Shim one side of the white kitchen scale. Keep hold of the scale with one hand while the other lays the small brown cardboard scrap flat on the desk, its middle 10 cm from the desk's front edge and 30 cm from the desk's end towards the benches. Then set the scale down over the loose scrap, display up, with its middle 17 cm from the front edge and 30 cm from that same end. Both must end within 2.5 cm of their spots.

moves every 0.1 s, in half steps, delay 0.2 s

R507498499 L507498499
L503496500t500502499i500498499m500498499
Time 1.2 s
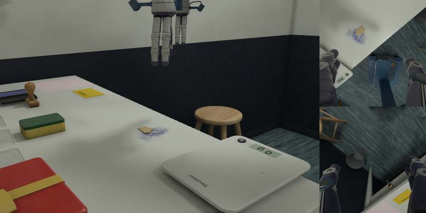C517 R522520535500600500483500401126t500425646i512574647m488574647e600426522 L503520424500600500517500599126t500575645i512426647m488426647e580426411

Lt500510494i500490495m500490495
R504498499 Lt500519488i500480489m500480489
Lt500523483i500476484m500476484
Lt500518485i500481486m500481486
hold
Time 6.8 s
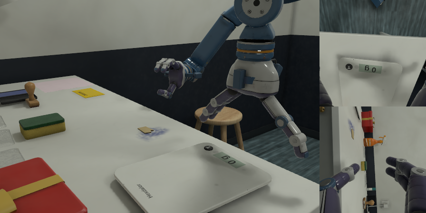C517 R501545462450498413501400502051t500465645i512533646m488533646e588485512 L539552370500600502558501418126t500602626i512398628m488398628e594431352

L472500472499502501500
L452500462500504500500
L443502457499504499500
L439502456497504500500
L439502456499504501500
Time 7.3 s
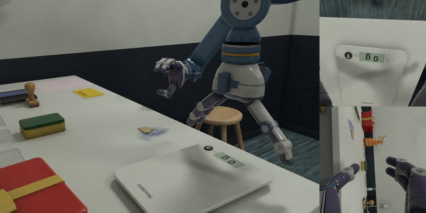C517 R500545462450498413501400502051t500465645i512533646m488533646e588485512 L528553364500600501556501417126t500602626i512398628m488398628e588435357

R514496498 L441508459500504503500
L448514463499504501500
L471526477
L493534490
L506530495
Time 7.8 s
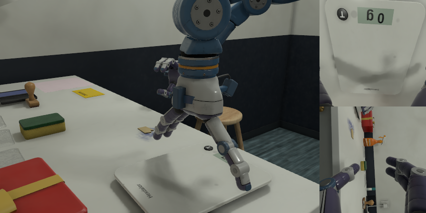C517 R500544462450498413501400502051t500465645i512533646m488533646e588484512 L512559355500600501552501415126t500602626i512398628m488398628e578446365

L509520495498500504500
L510510496
hold
hold
L507496496
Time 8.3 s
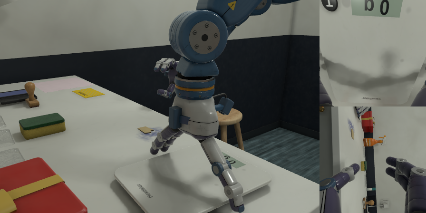C517 R500545462450498413501400502051t500465645i512533646m488533646e588485512 L512563355499600501552501415126t500602626i512398628m488398628e577450365

Lt500495505i500506504m500506504
hold
Lt500495504i500506503m500506503
Lt500493506i500506503m500506503
Lt500493505i500506503m500506503
Lt500499501i500505504m500505504
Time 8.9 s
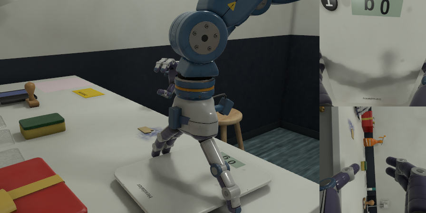C517 R500545462450498413501400502051t500465645i512533646m488533646e588485512 L512563355498600501552501415126t500596631i512406634m488406634e577450366

Lt500495503i500502502m500502502
Lt500489506i500508504m500507504
Lt500482510i500513506m500513506
Lt500481510i500514507m500514507
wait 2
L516498499499498499500
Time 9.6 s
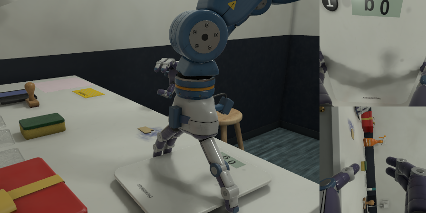C517 R501545462450498413501400502051t500465645i512533646m488533646e588485512 L512563355498600500552501415126t500593633i512409635m488409635e577450365

L524498506499496499500
L538498512
L549498518500494500500
L560498522500492500500
L565498525499490499500
L569500526500490497500
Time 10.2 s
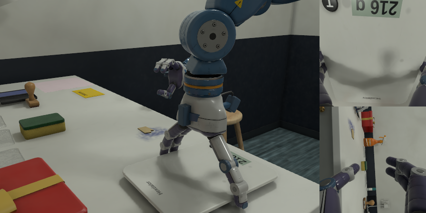C517 R500545462451498413501400502051t500465645i512533646m488533646e588485512 L518563358498600501555501416126t500593633i512409635m488409635e580444362

L572500526500490497500
L574500528499490499500
L574500528500490500500
L571500525501492499500
L565500522500492497500
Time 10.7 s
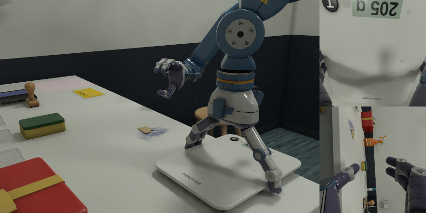C517 R501545462451498413501400502051t500465645i512533646m488533646e588485512 L532563366498600500561501421126t500593633i512409635m488408635e586438357

L554500516
L542498511500496497500
L530498503
L519498497499498499500
hold
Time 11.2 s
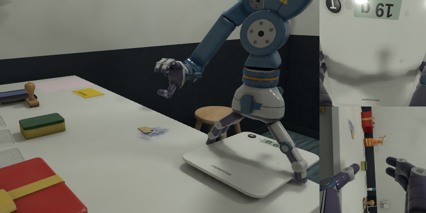C517 R501545462451498413501400502051t500465645i512533646m488533646e588485512 L543563371499600501564501424126t500592634i512409635m488408635e590436353

hold
Lt500488507i500510506m500511506
Lt500496502i500503502m500504502
Lt500501499i500499499m500499499
Lt500503497i500497498m500497498
Lt500505496i500495497m500494497
Lt500508493i500489493m500489493
